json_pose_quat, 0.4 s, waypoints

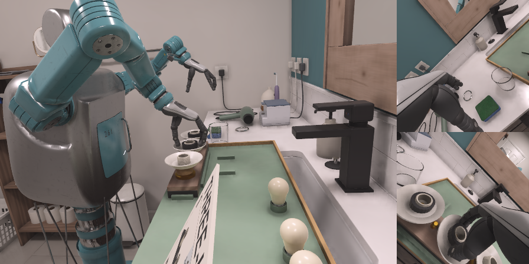R 423 -61 110, 0 0 -100, 100 2 0, 57, tips 15 10 125, 24 83 125, 7 83 125. L 428 333 227, 0 0 -100, -100 0 0, 96, tips 15 12 123, 21 -106 124, 4 -106 125. Base. Camera 567 -836 368, -14 95 -28, 99 11 -9
{"right": {"position": [0.423, -0.061, 0.110], "rotation": [0.001, 0.701, 0.713, -0.002], "gripper": 0.057, "thumb": [0.015, 0.010, 0.125], "index": [0.024, 0.083, 0.125], "middle": [0.007, 0.083, 0.125]}, "left": {"position": [0.428, 0.333, 0.227], "rotation": [0.000, 0.707, -0.707, 0.001], "gripper": 0.096, "thumb": [0.015, 0.012, 0.123], "index": [0.021, -0.106, 0.124], "middle": [0.004, -0.106, 0.125]}, "base": [0.000, 0.000, 0.000]}

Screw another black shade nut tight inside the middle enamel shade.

{"right": {"position": [0.423, -0.062, 0.110], "rotation": [-0.003, 0.381, 0.925, -0.002], "gripper": 0.056, "thumb": [0.015, 0.011, 0.125]}, "left": {"rotation": [0.000, 0.707, -0.707, 0.000]}}
